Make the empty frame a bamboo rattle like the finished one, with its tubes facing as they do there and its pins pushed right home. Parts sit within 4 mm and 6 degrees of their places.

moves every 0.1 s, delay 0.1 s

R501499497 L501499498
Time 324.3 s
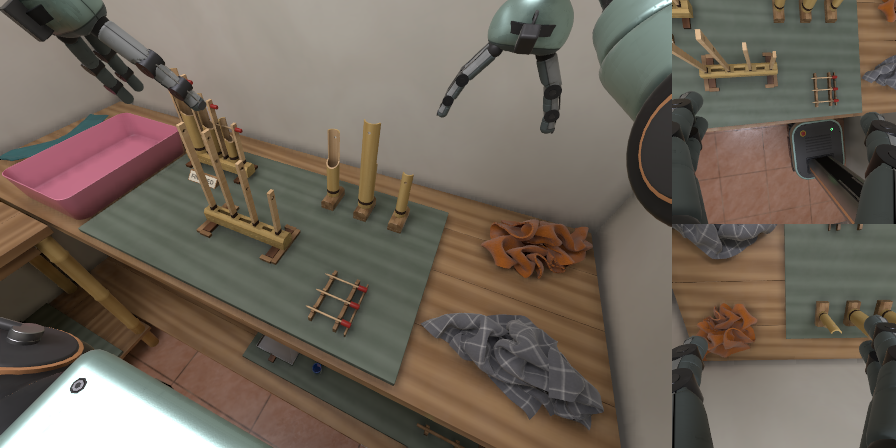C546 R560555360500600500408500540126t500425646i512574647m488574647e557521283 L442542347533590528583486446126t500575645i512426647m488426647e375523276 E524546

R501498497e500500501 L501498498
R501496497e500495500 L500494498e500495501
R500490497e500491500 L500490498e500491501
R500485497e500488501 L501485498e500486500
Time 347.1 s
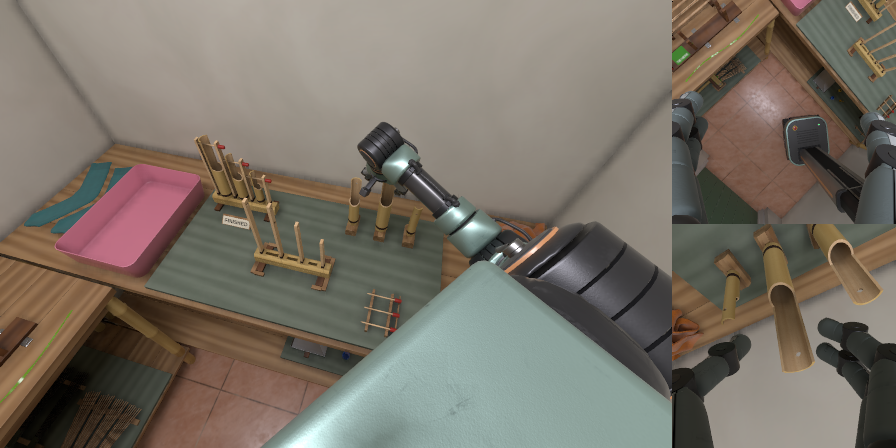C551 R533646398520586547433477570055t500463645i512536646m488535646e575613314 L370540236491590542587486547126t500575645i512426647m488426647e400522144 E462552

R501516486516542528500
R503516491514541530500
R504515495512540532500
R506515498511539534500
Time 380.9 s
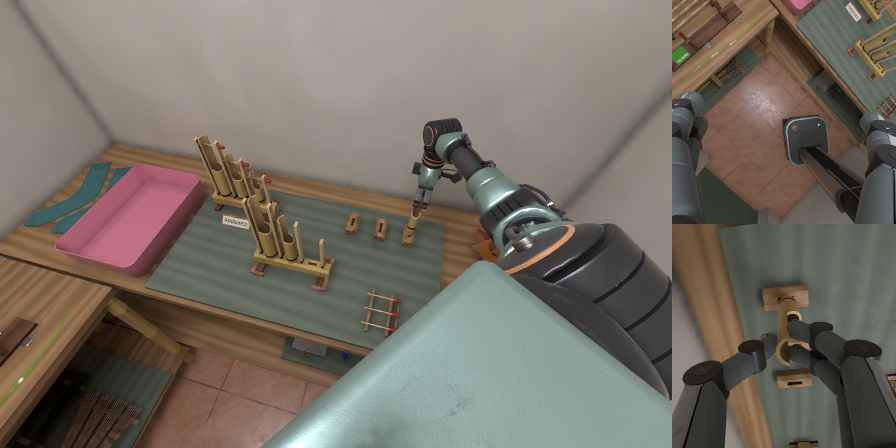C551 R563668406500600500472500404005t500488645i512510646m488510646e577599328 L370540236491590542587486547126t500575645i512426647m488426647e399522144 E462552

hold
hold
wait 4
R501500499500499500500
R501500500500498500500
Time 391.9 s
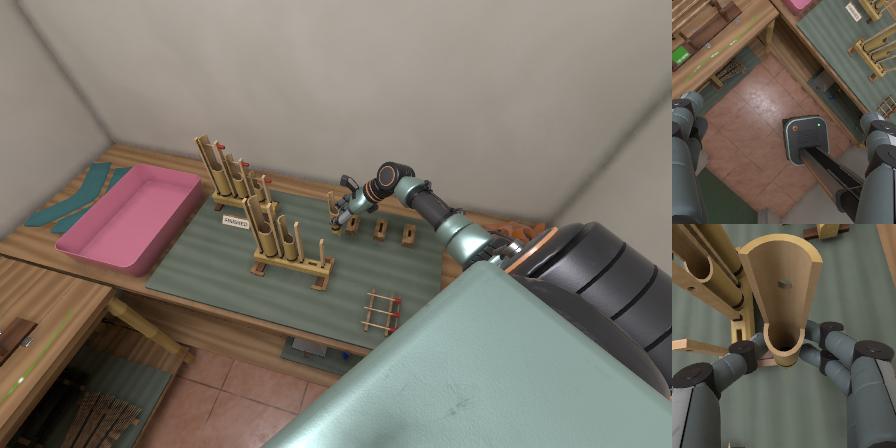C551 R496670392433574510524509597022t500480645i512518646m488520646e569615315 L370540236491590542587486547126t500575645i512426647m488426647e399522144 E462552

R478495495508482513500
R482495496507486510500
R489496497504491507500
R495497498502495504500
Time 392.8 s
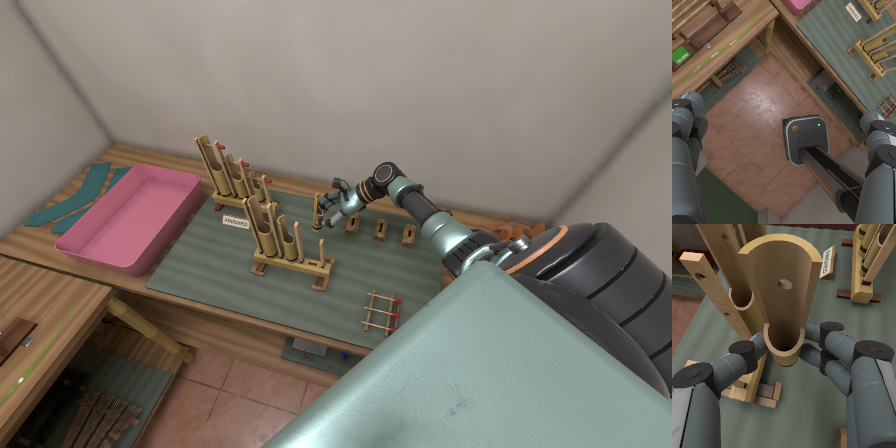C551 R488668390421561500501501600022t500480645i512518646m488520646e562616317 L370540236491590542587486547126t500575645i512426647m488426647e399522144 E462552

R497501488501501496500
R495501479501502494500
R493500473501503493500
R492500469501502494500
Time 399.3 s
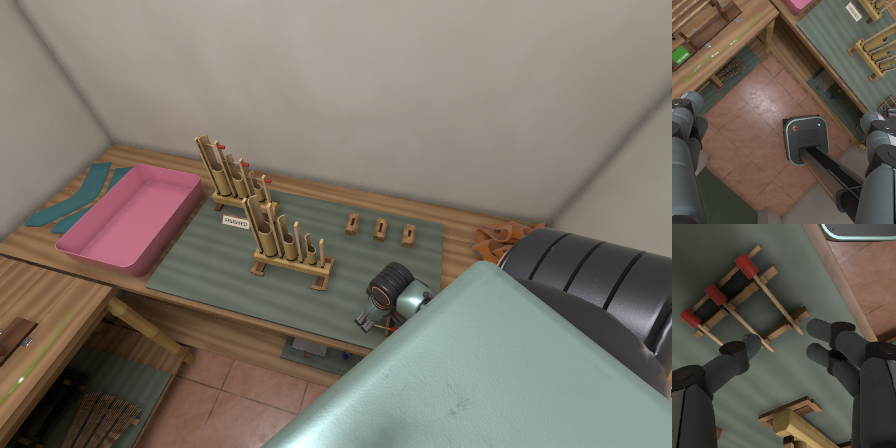C551 R526699326499599515434511426037t500472646i512527647m488527646e578624257 L370540237491590542587486547126t500575645i512426647m488426647e399522144 E462552

R504505490512473485500
R504504492510478487500
R504503495507484491500
R503502497505490494500
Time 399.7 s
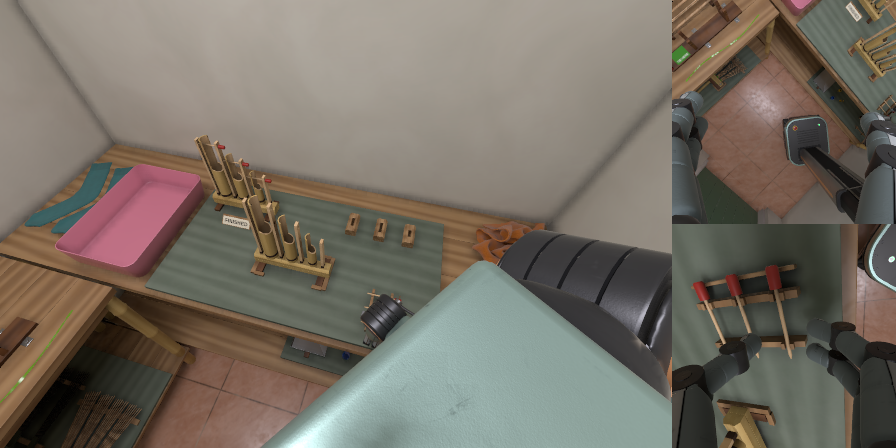C551 R528701323509594532468533411037t500472646i512527647m488527646e570623244 L370540237491590543587486547126t500575645i512426647m488426647e400522145 E462552

R502501499503495497500
R501500500501498499500
R501500500
hold
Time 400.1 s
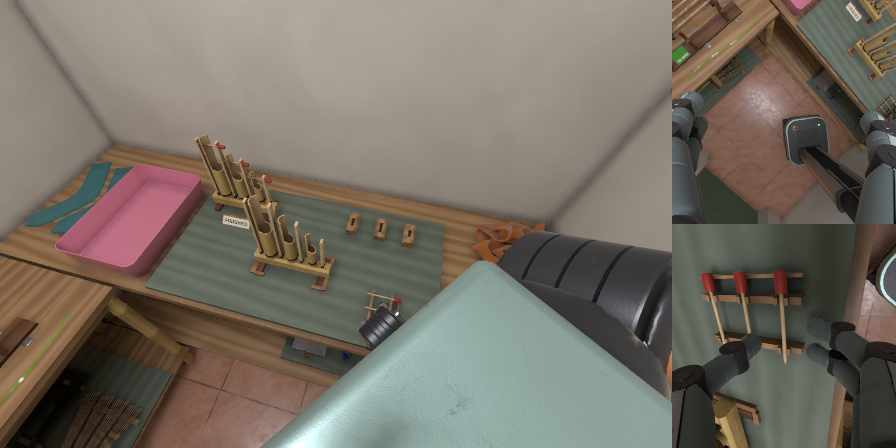C551 R528702322510593536476538410037t500472646i512527647m488527646e569622242 L370540237491590543587486547126t500575645i512426647m488426647e399522145 E462552

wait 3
R501500501
hold
R501500501
hold
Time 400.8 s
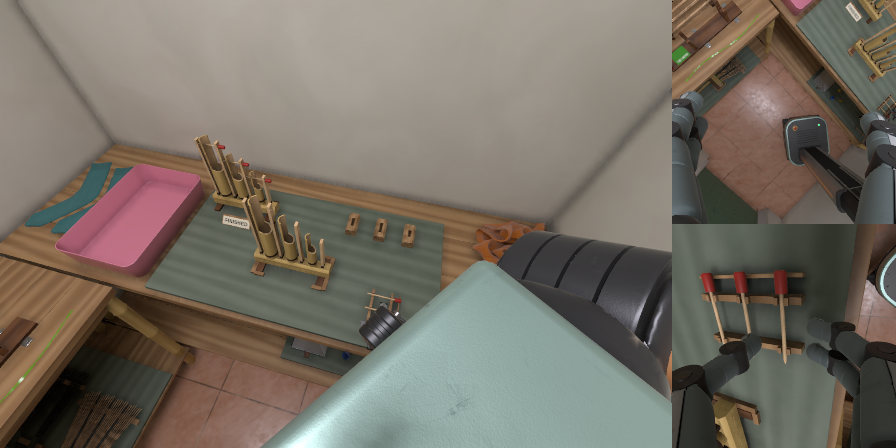C551 R528702322510593536476538410037t500472646i512527647m488527646e569622242 L370540237491590543587486547126t500575645i512426647m488426647e399522145 E462552

hold
R501502501t500504500i500496500m500496500
R501504502t500511500i500489500m500489500
R502506503t500503499i500497499m500498499
R502509504t500502500i500498500m500498500
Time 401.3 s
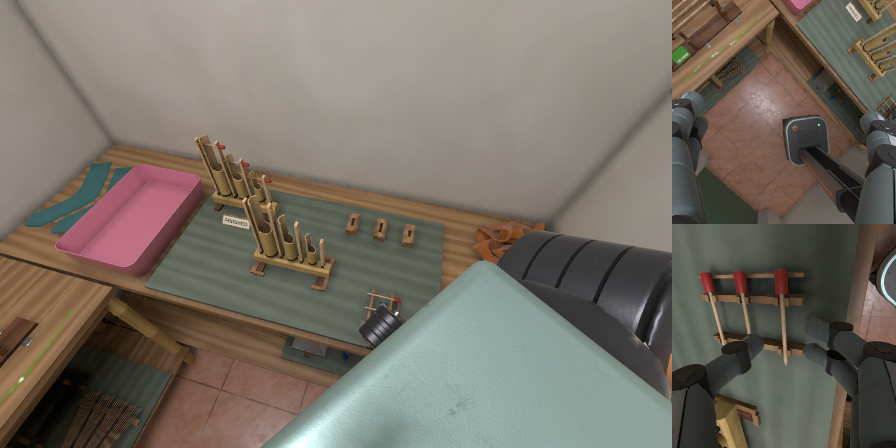C551 R528703323510593536476538410026t500478646i512521647m488521647e569623243 L370540237491590543587486547126t500575645i512426647m488426647e399522145 E462552

R502510504t500502500i500498500m500498500
R502510504t500505500i500496500m500496500
R502510505t500502500i500497500m500498500
R502510504i500499500
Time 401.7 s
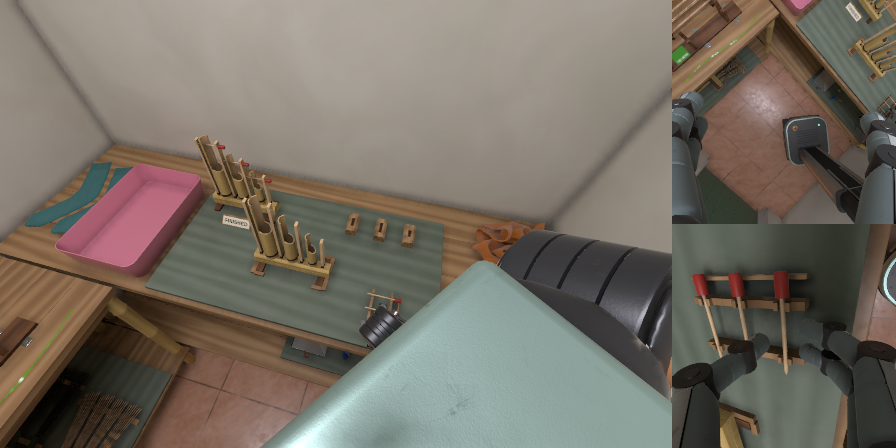C551 R529707325510593536476538410021t500481645i512519646m488519646e569624246 L370540237491590543587486547126t500575645i512426647m488426647e399522145 E462552

R502507503t500503499i500497499m500498499
R501505502t500502500i500497500m500497500
Ri500499500m500499500
Rt500504499i500497500m500497500
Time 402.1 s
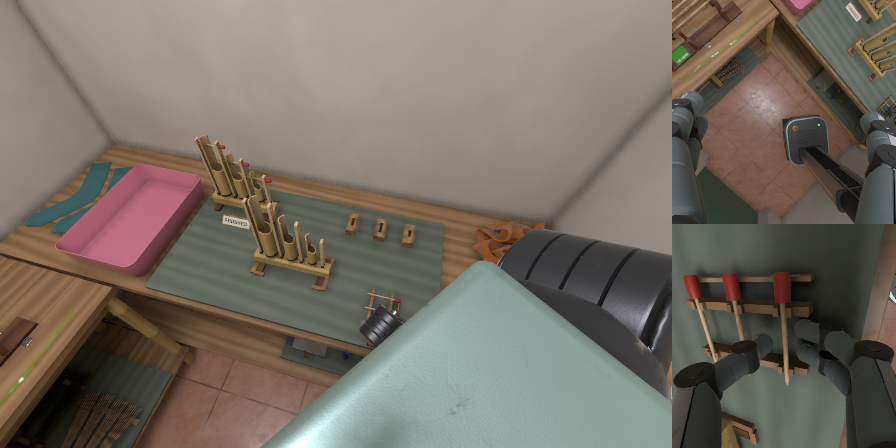C551 R529710326510593536476538410017t500483645i512516646m488517646e569625247 L370540237491590543587486547126t500575645i512426647m488426647e399522144 E462552

R501499500t500500501i500500501m500501500
Rt500503499i500498499m500498499
Rt500502501i500497501m500497501
Rt500504500i500495500
Rt500504501m500497501
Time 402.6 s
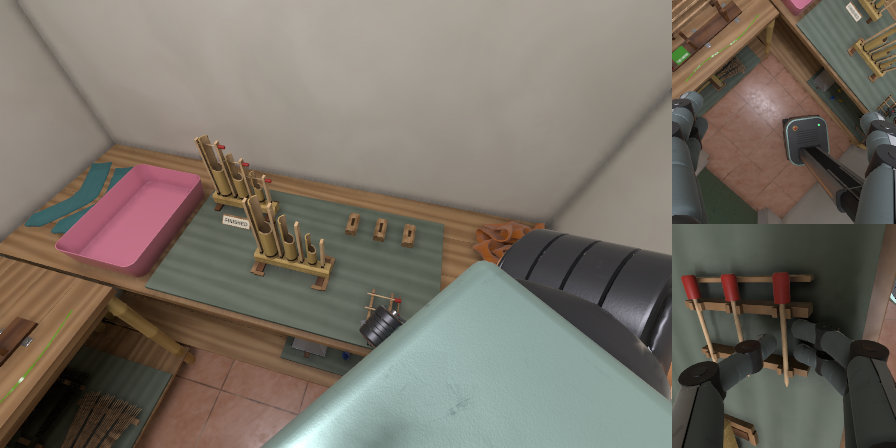C551 R529710326510593536476538410011t500486645i512513647m488515647e569625247 L370540237491590543587486547126t500575645i512426647m488426647e399522145 E462552

Rt500505500i500494500m500495500
Rt500505500i500495500m500494500
Rt500505500i500495500
Rt500500499i500499500m500494500
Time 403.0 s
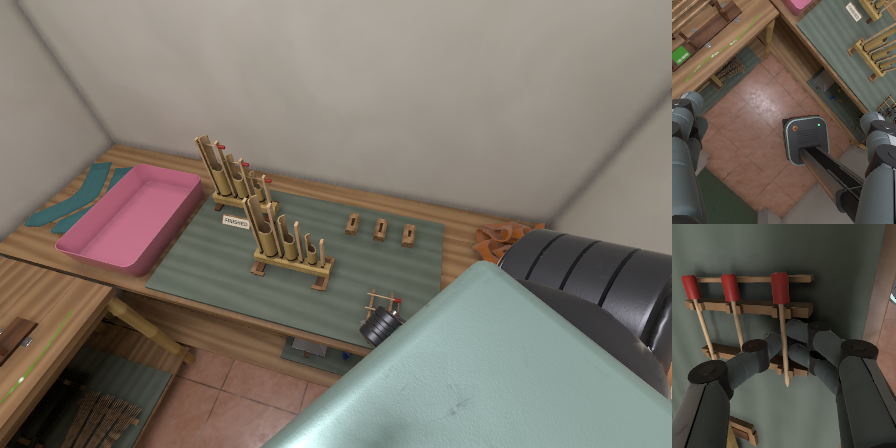C551 R529710326510593536476538410002t500490646i512509647m488510647e569625247 L370540237491590543587486547126t500575645i512426647m488426647e399522145 E462552

Rt500502499i500498499m500498499
Rt500505498i500495498m500496498
Rt500509496i500493497m500496497
R501499501t500508497m500496498
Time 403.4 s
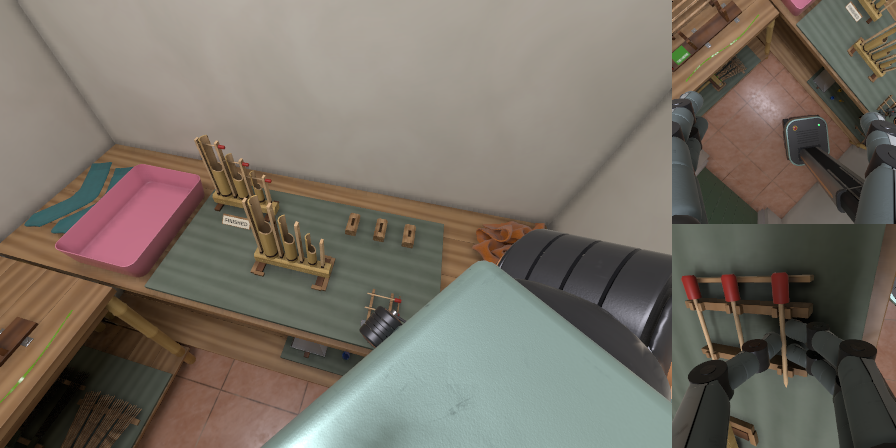C551 R529710326510593536476538410000t500491646i512508647m488508647e569625247 L370540237491590543587486547126t500575645i512426647m488426647e399522145 E462552

R501493500
R500486501
R494480505500502499500m500495498
R487474512500504497500
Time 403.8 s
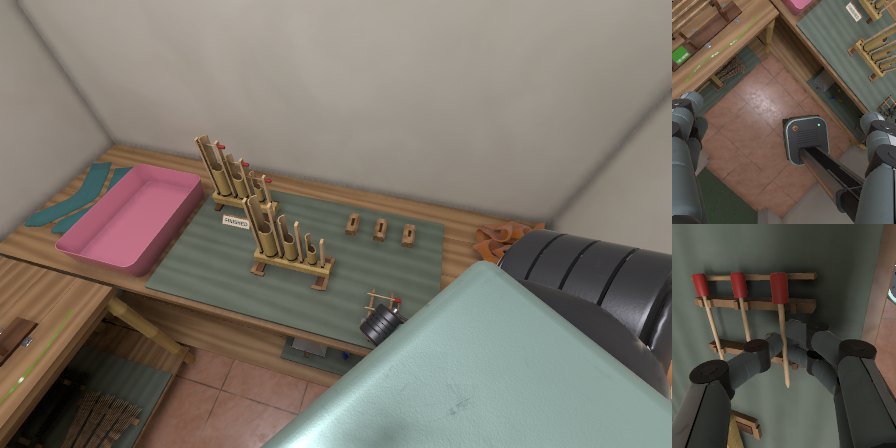C551 R528705327511593536476538411000t500491645i512508647m488509646e568625247 L370540237491590543587486547126t500575645i512426647m488426647e399522145 E462552

R479466520499506496500
R473459526498507495500
R470455528497506497500
R470453529497503500500
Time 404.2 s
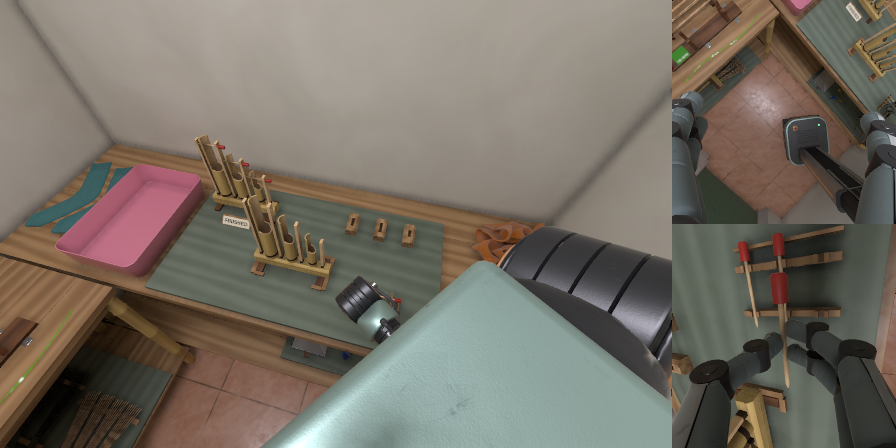C551 R518689336519593533470537412000t500491645i512508647m488509646e555630254 L370540237491590543587486547126t500575645i512426647m488426647e400522145 E462552

R470453531496500502500
R470457531496499502500
R468458533497498503500
R466460533497497504500
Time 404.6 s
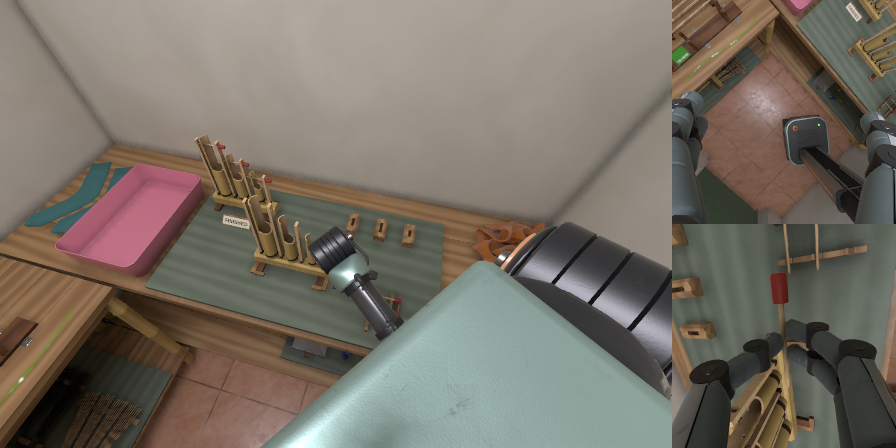C551 R504670349516595528470532410000t500491645i512508647m488509646e542633271 L370540237491590543587486547126t500575645i512426647m488426647e399522144 E462552

R465461534497497503500
R465462534497497503500
R464462535497497504500
R464464534498497504500
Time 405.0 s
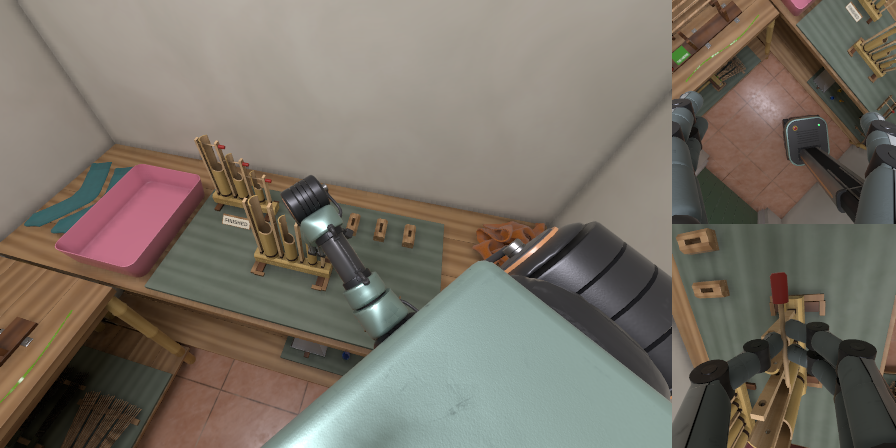C551 R488654363510597524472526407000t500491645i512508647m488509646e528629291 L370540236491590543587486547126t500575645i512426647m488426647e400522144 E462552

R467470530498497503500
R471479523498498503500
R477490515
R485500507
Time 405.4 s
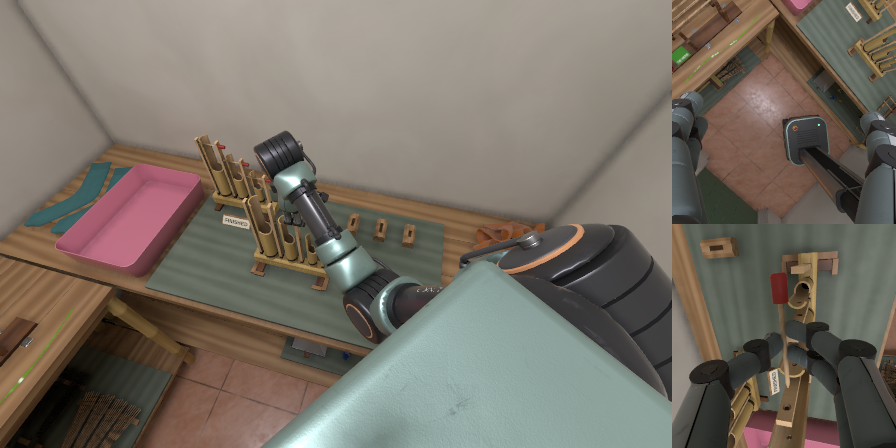C551 R475646374506597522474522406000t500491645i512508647m488509646e517621303 L370540236491590543587486547126t500575645i512426647m488426647e400522144 E462552

R493502502
R498500500
hold
hold
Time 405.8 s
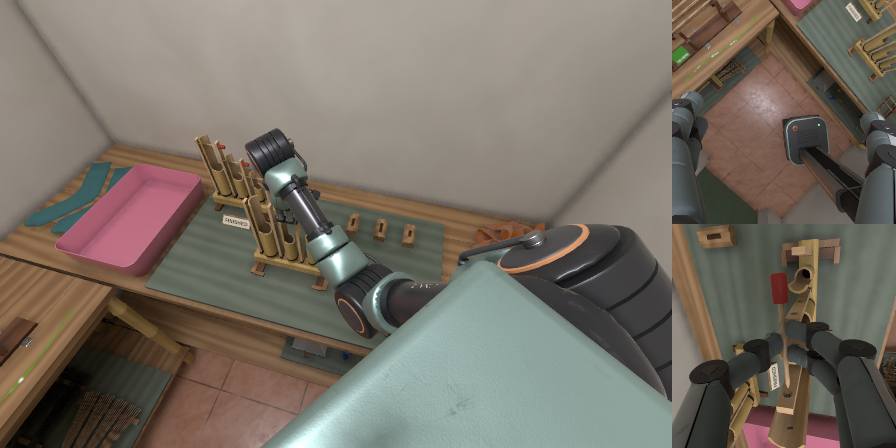C551 R473646374506597522474523406000t500491645i512508647m488509646e515620304 L370540236491590543587486547126t500575645i512426647m488426647e400522144 E462552

hold
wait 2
R503499499
hold
hold
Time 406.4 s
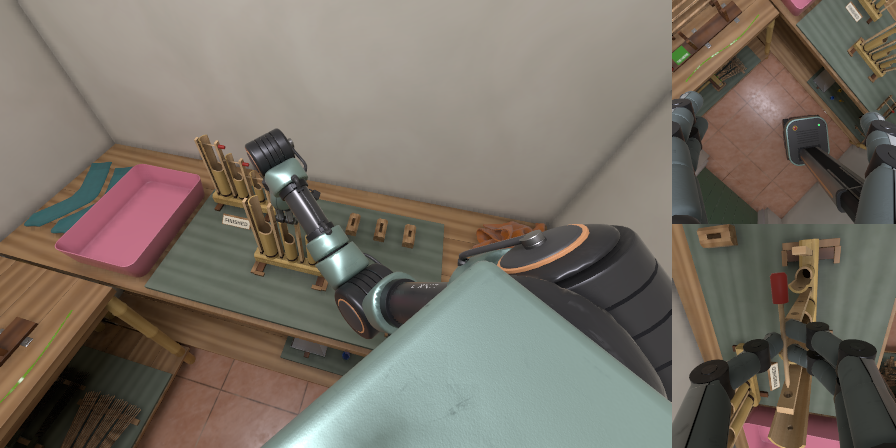C551 R473646374506597522474523406000t500491645i512508647m488509646e515620304 L370540236491590542587486547126t500575645i512426647m488426647e400522144 E462552

hold
R499500501500501498500
R496500501500502497500
R493499502
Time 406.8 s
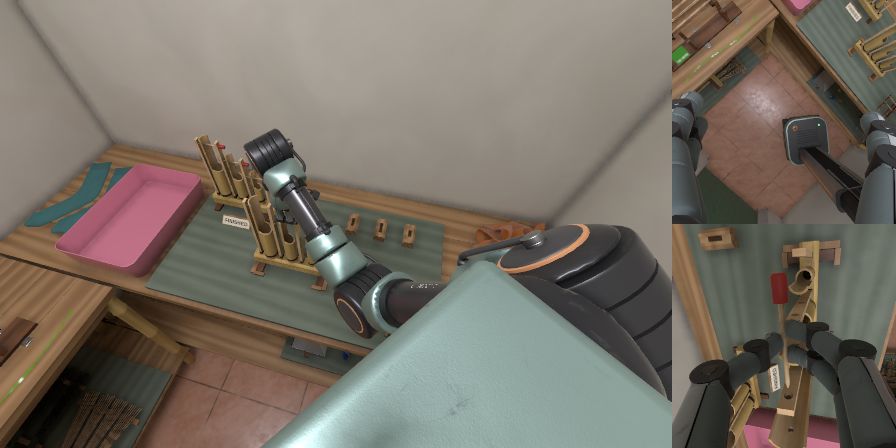C551 R472646374508597522473523406000t500491645i512508647m488509646e513619304 L370540236491590543587486547126t500575645i512426647m488426647e400522144 E462552

R491499502499501499500
R490499502
R490499503500500501500
R493500503502500504500
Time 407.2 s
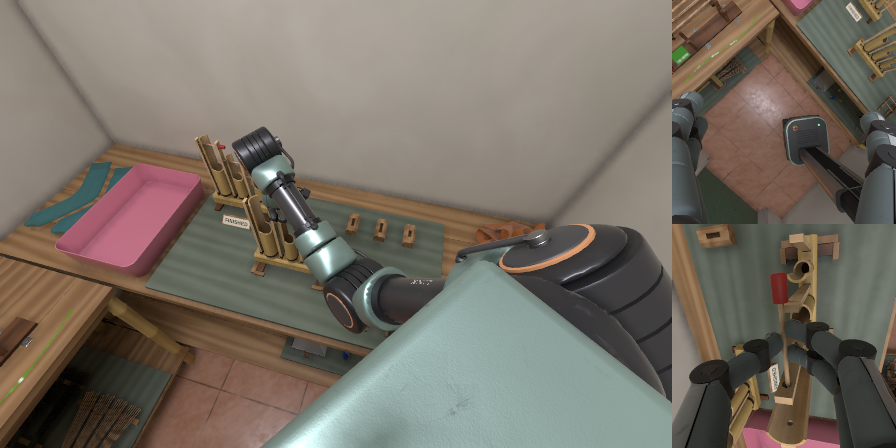C551 R468646376509597521473523407000t500491645i512508647m488509646e510617305 L370540236491590542587486547126t500575645i512426647m488426647e400522144 E462552

R495501501502500507500
R497502500502500509500
R498502501503500510500
R499501501503500509500
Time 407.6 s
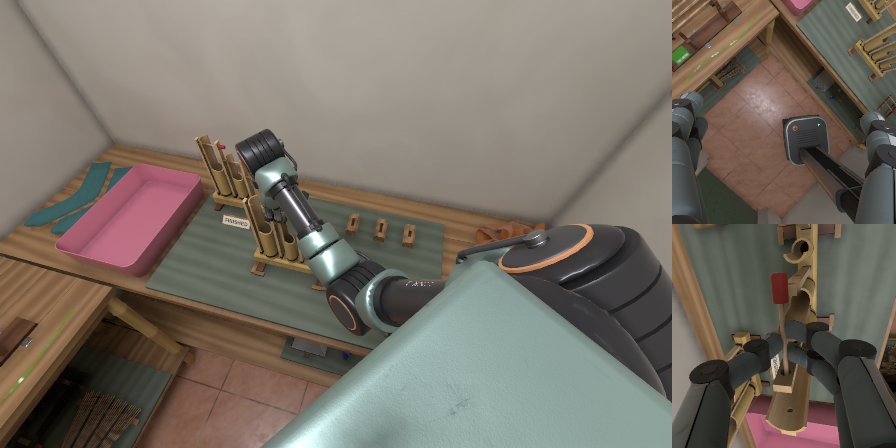C551 R465647376498597524470523407000t500491645i512508647m488509646e513619304 L370540236491590543587486547126t500575645i512426647m488426647e400522144 E462552

R499501500501500506500
R500500500500500503500
hold
hold
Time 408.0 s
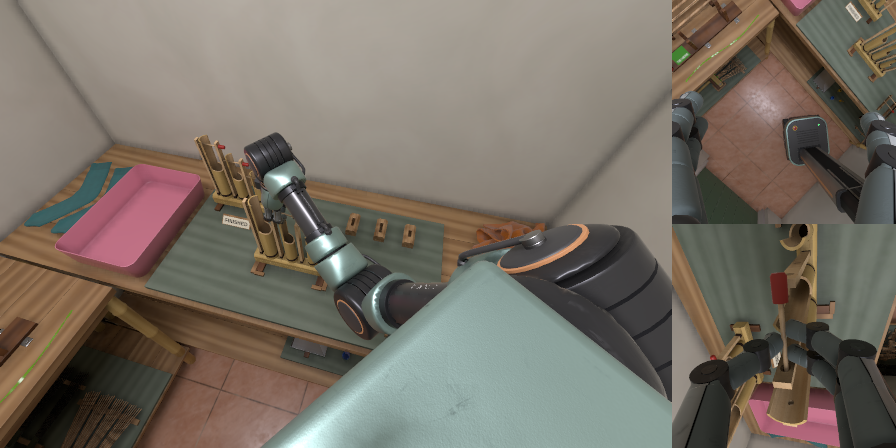C551 R464648376492596525469522408000t500491645i512508647m488509646e515620303 L370540236491590543587486547126t500575645i512426647m488426647e400522144 E462552

hold
R502499500t500505498i500495498m500497499
Rt500502499i500498499m500499499
Rt500499500i500501500m500501500
Rt500498500i500502500m500502500
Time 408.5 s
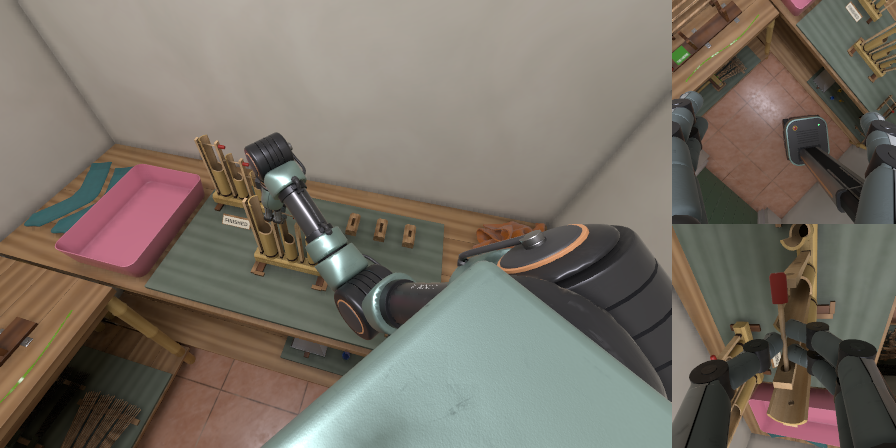C551 R464648377492596525469522408001t500491646i512508647m488509647e515620304 L370540236491590543587486547126t500575645i512426647m488426647e400522144 E462552

Rt500497500i500503500m500503500
Rt500496500i500504500m500504500
Rt500491500i500509500m500508500
hold
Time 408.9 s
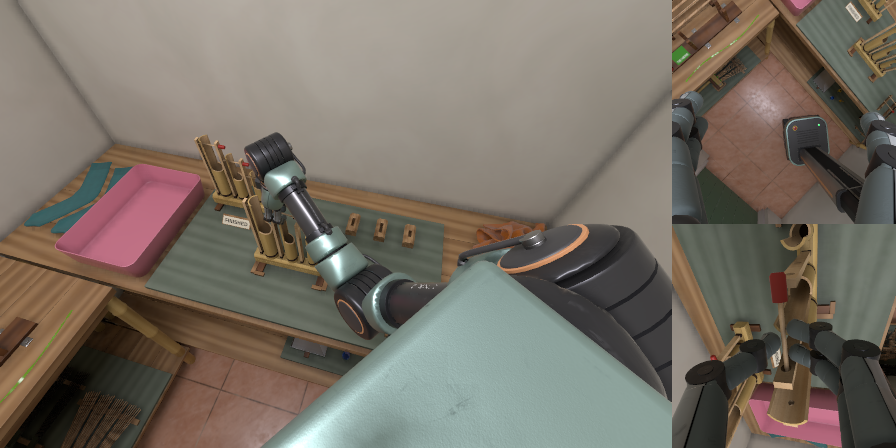C551 R464648377492596525469522408008t500487646i512512647m488513647e515620304 L370540236491590543587486547126t500575645i512426647m488426647e400522144 E462552

hold
hold
hold
hold
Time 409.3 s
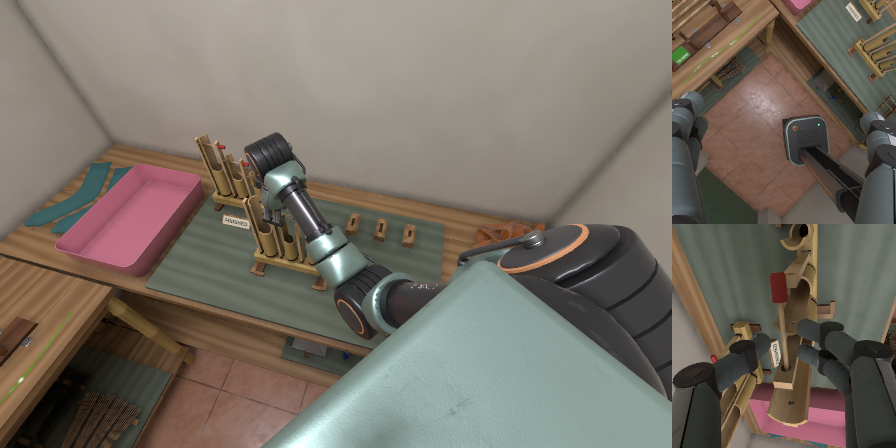C551 R464648377492596525469522408022t500480646i512519647m488519647e515620304 L370540236491590543587486547126t500575645i512426647m488426647e400522144 E462552

hold
R506500498501499501500
R512502497501499502500
R520504496501499503500
R524504495501498503500
R522504495501498503500
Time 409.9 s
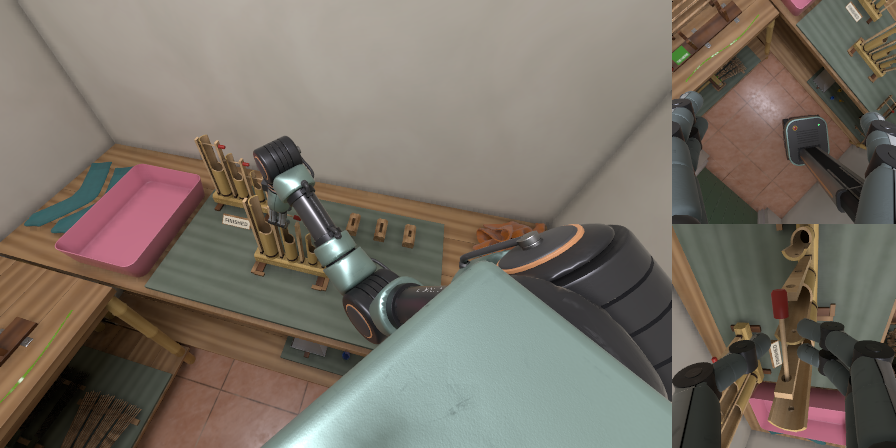C551 R470649375489596527470522407022t500480646i512519647m488519647e523624302 L370540236491590543587486547126t500575645i512426647m488426647e400522144 E462552

R516503496501499502500
R508501498
hold
hold
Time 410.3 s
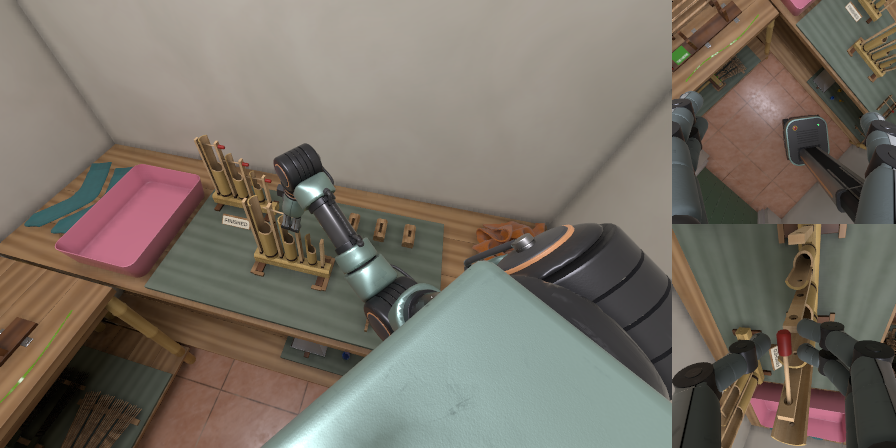C551 R474650374487595528470523407022t500480646i512519647m488519647e527626301 L370540236491590543587486547126t500575645i512426647m488426647e399522144 E462552

hold
hold
hold
R502499499
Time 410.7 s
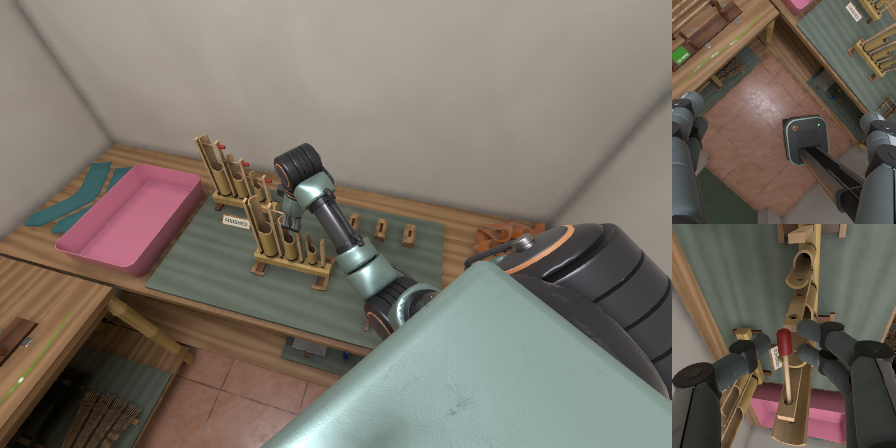C551 R475650374487595527470523407022t500480646i512519647m488519647e528625301 L370540236491590542587486547126t500575645i512426647m488426647e400522144 E462552

hold
R501499499
hold
hold
hold
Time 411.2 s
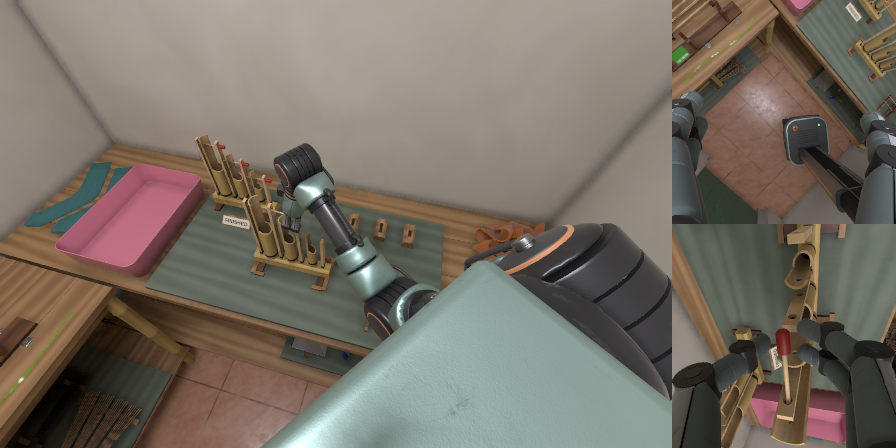C551 R474650374487595527470523407022t500480646i512519647m488519647e528626300 L370540236491590542587486547126t500575645i512426647m488426647e400522144 E462552

Rt500506500i500494500m500495500
hold
Rt500506500i500494500m500495500
Rt500506500i500494500m500495500
Rt500506500i500494500m500495500
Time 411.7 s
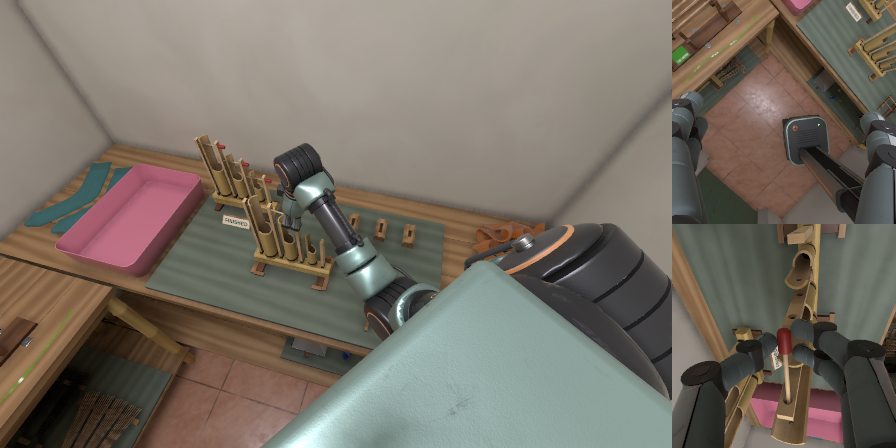C551 R474650374487595527470523407010t500486646i512513647m488513647e527626300 L370540236491590543587486547126t500575645i512426647m488426647e400522144 E462552

Rt500501500i500498499m500495500
Rt500503498i500496498m500498499
Rt500507497i500494497m500496498
R501498500500500499500t500508497
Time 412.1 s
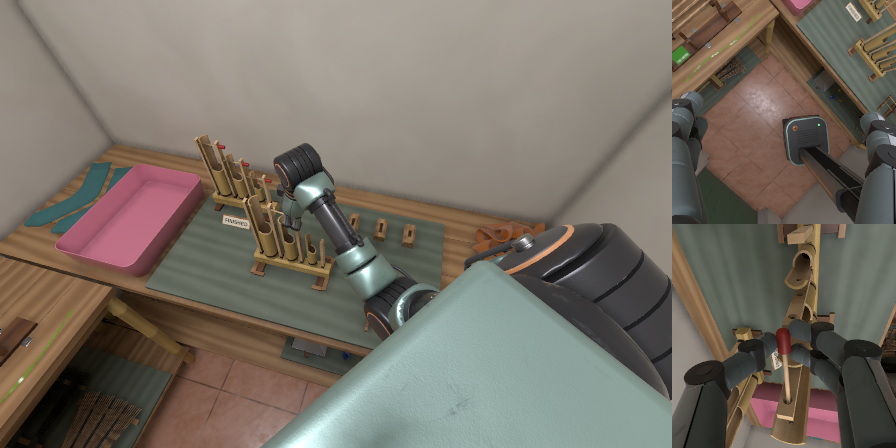C551 R474650374487595527470523407008t500487646i512512647m488512647e528626301 L370540236491590543587486547126t500575645i512426647m488426647e400522144 E462552

R500497500499500497500
R499495500498500494500
R498492501498501490500
R497491501497501489500
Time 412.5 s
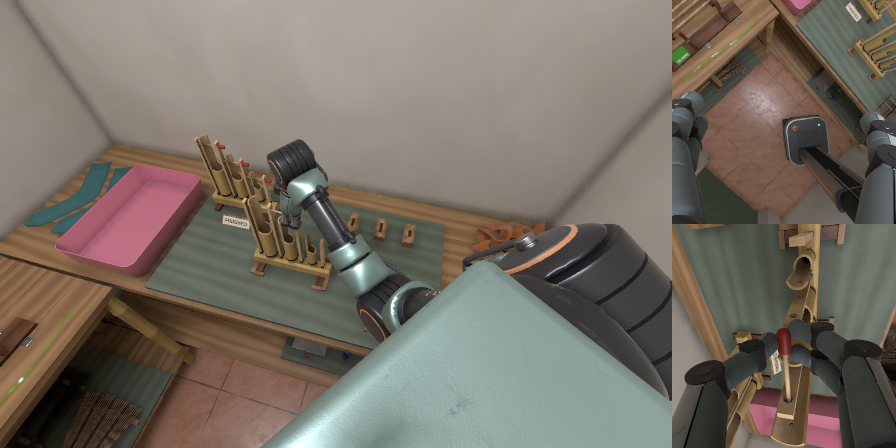C551 R474648374496597525472523407007t500488646i512512647m488512647e521623302 L370540236491590543587486547126t500575645i512426647m488426647e399522144 E462552

R495492501497501490500
R494494501498501493500
R492497501
R494499501500500499500
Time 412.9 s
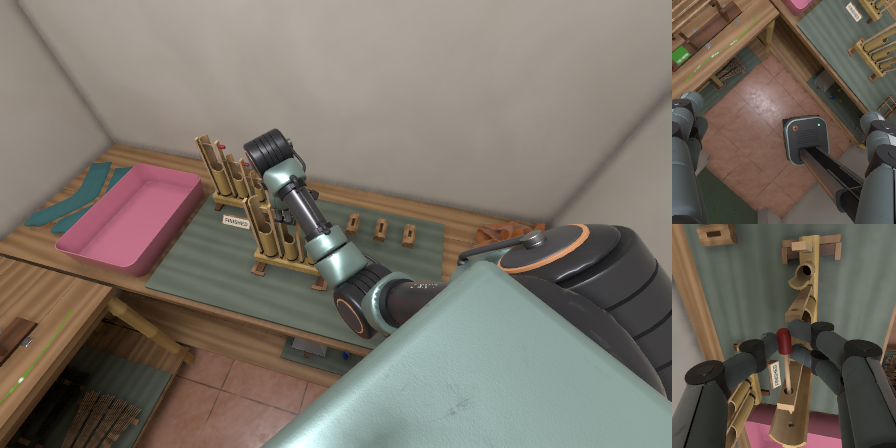C551 R471646375506597522473523407007t500488646i512512647m488512647e514619304 L370540236491590542587486547126t500575645i512426647m488426647e400522144 E462552

hold
R501499500
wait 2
R500499500
R497499501500501499500
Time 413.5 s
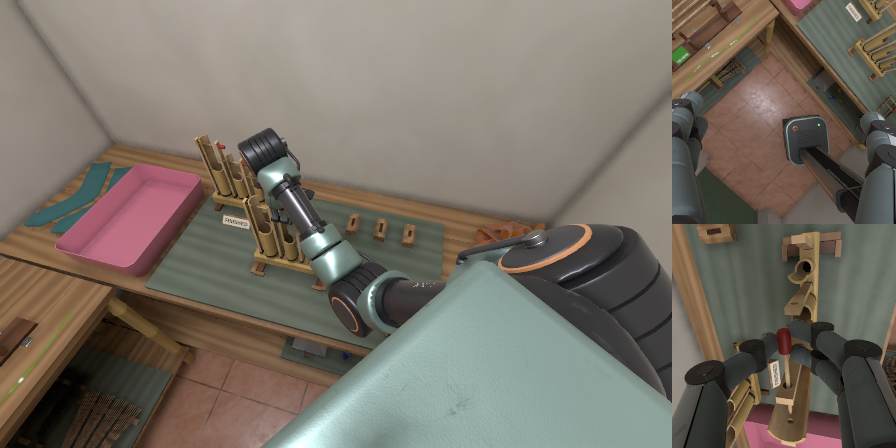C551 R470646375506597523473523407007t500488646i512512647m488512647e512619304 L370540236491590543587486547126t500575645i512426647m488426647e400522144 E462552

R495499502
R493499502
R492499502
R492499502
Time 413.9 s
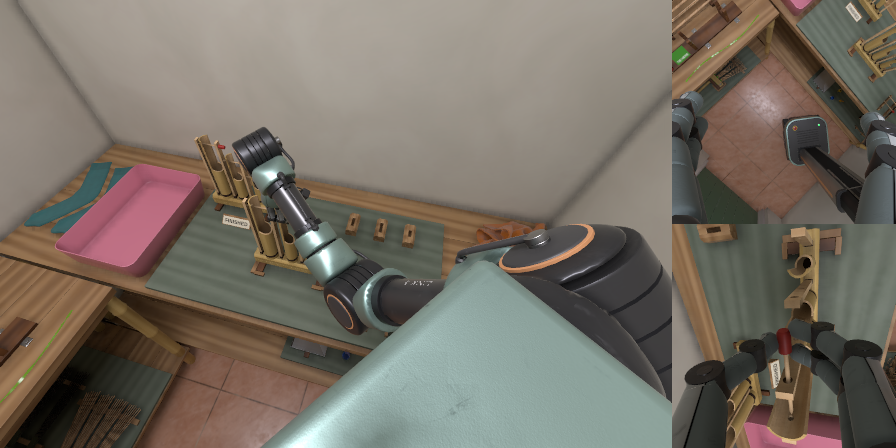C551 R467646376508597522473524407007t500488646i512512647m488512647e509617305 L370540236491590543587486547126t500575645i512426647m488426647e400522144 E462552

R494499502
R495499502
R497499501
hold
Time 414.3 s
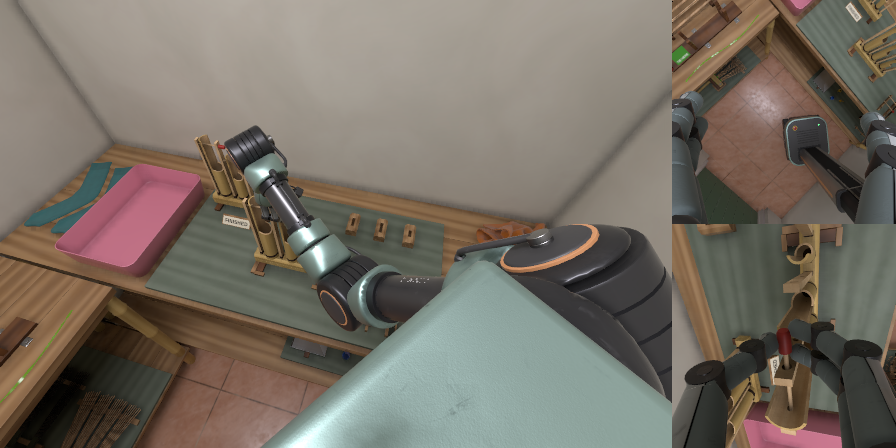C551 R464646377508597522473524407007t500488646i512512647m488512647e507615306 L370540236491590543587486547126t500575645i512426647m488426647e400522144 E462552

hold
hold
Rt500503499i500497499m500498499
Rt500501500i500499500m500499500
Rt500498500i500502500m500502500
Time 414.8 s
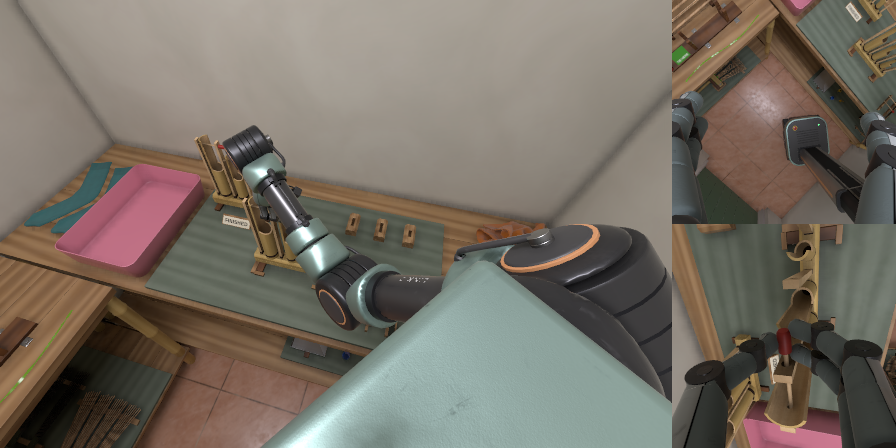C551 R464646377508597522473524407008t500487646i512512647m488512647e507615305 L370540236491590543587486547126t500575645i512426647m488426647e400522144 E462552

Rt500497500i500503500m500503500
Rt500496500i500504500m500504500
Rt500495500i500506500m500505500
Ri500504500
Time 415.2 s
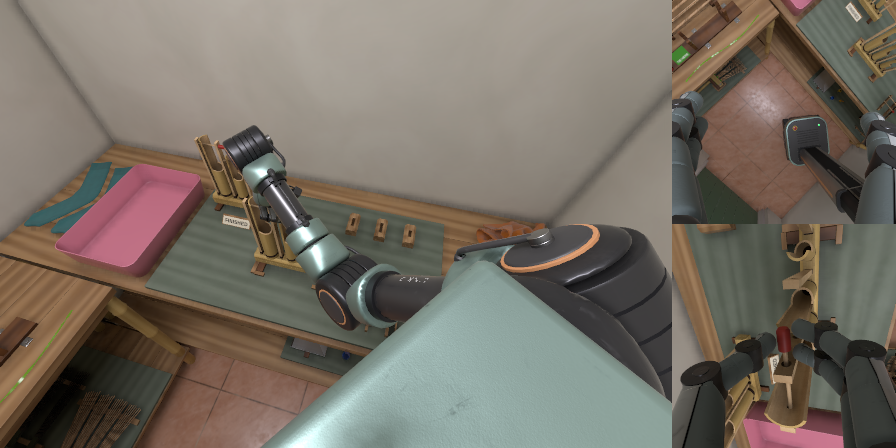C551 R464646377508597522473524407016t500483646i512516647m488516647e507615305 L370540236491590543587486547126t500575645i512426647m488426647e400522144 E462552

Rt500498499i500502499
hold
hold
R504499499
R509500498500499501500
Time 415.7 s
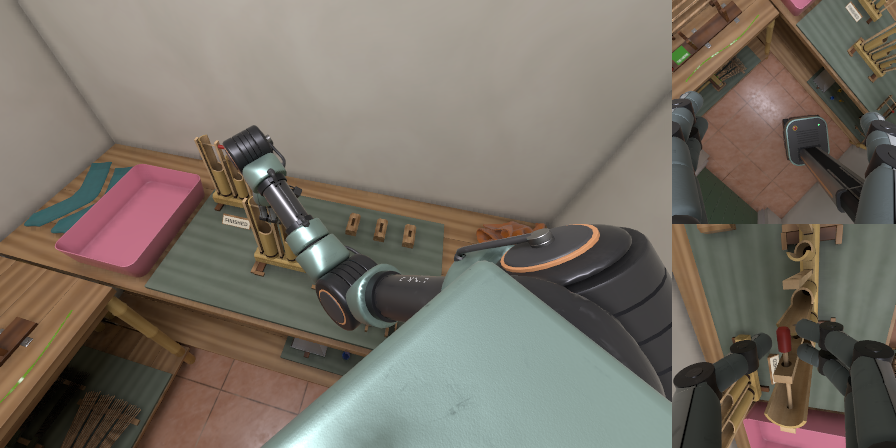C551 R464646377508597522473524407020t500481645i512518646m488519647e507615305 L370540236491590543587486547126t500575645i512426647m488426647e400522144 E462552

R513501495500498501500
R515501491500498501500m500499499
R511502488
R503502488
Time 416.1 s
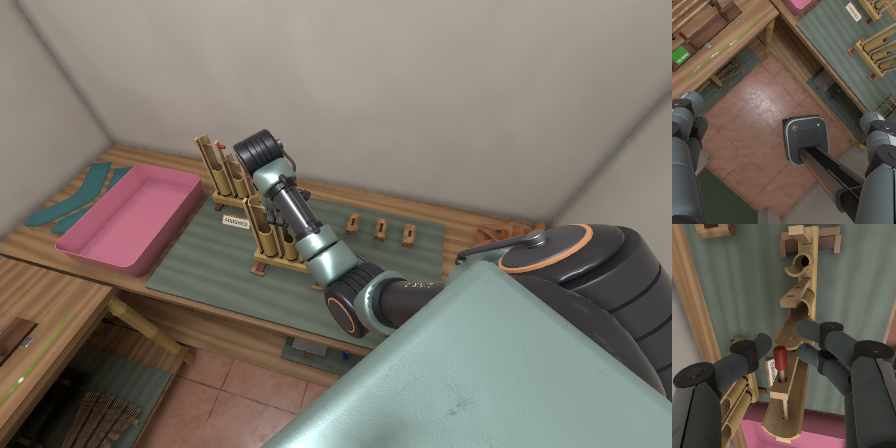C551 R469647373506597523475523406020t500481645i512518646m488518646e511619302 L370540236491590542587486547126t500575645i512426647m488426647e400522144 E462552

R496501491
R494500496
R494500501
R494500502
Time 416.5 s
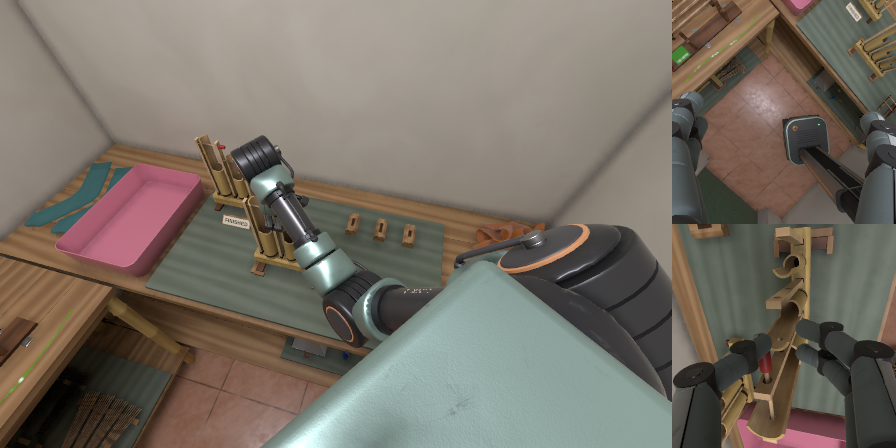C551 R466647372506597523475523406020t500481645i512518646m488517646e510619301 L370540236491590543587486547126t500575645i512426647m488426647e400522144 E462552

R495499502
R496499501
R498499500
hold
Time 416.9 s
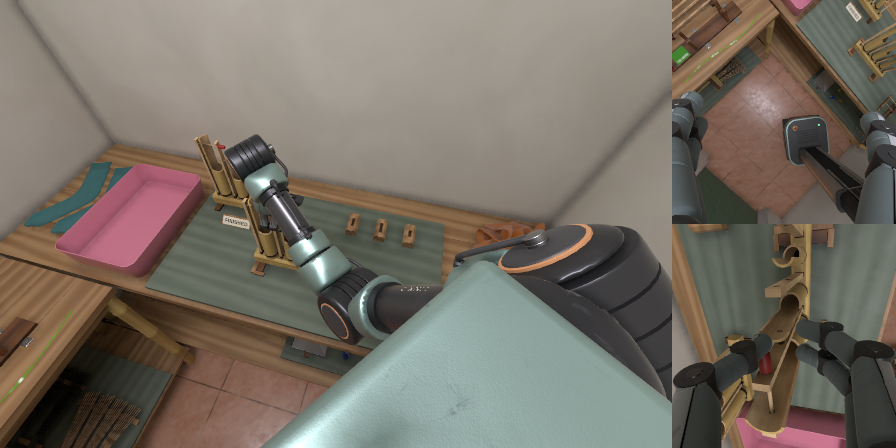C551 R464647372506597523475523406020t500481645i512518646m488517646e508618301 L370540236491590542587486547126t500575645i512426647m488426647e400522144 E462552

R501499500
hold
hold
R507496499t500501500i500499500
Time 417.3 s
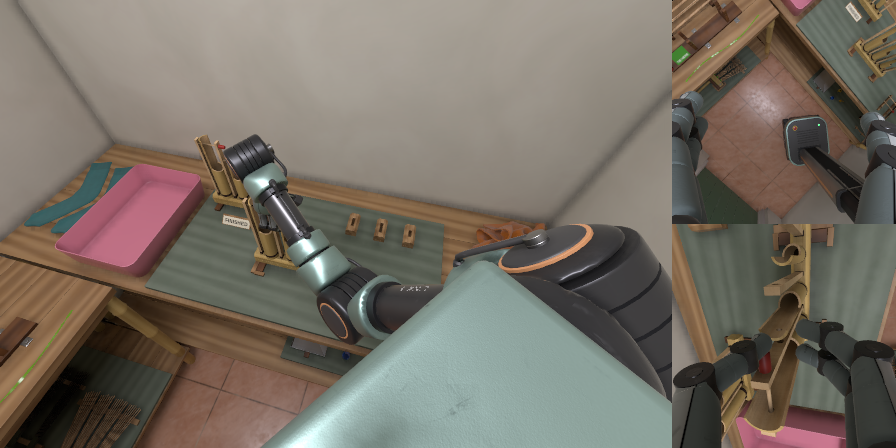C551 R464647372506597523475523406019t500481645i512518646m488517646e508618301 L370540236491590543587486547126t500575645i512426647m488426647e400522144 E462552

R514493497t500505498i500497499m500497499
R526490495i500496499
R536491492t500505498
R542505486501501500500t500498501i500501501m500502501
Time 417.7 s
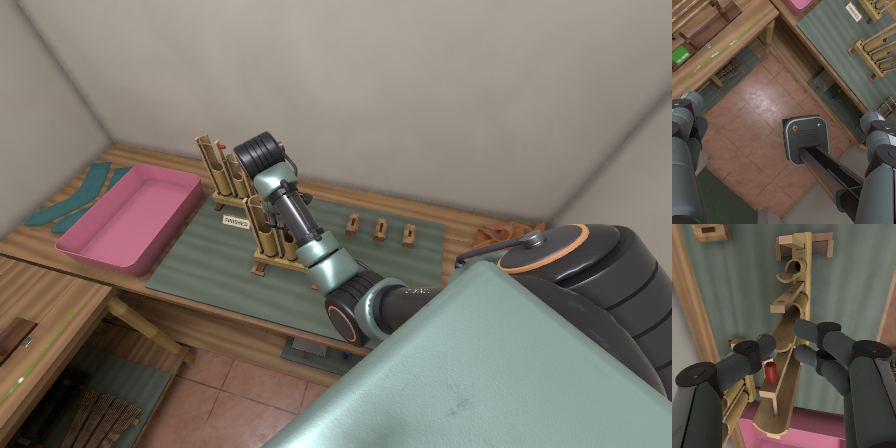C551 R473644370506597523475524406012t500486644i512515646m488515645e514621300 L370540236491590543587486547126t500575645i512426647m488426647e400522144 E462552

R543523480502502499500t500500501i500499500m500499500
R541535476503502498500t500497502i500501501m500500501
R539539474504502498500t500501500i500499500m500499500
R539541474504501498500t500499501i500501501m500500501
